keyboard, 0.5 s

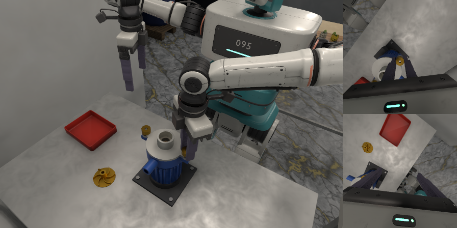R -113 429 636, 0 100 0, 20 0 98, 128. L 57 508 374, 1 100 0, 35 0 -94, 27. Base. Camera 708, 1 69 72, 100 -2 0

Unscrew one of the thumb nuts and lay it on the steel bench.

L> q60 x27
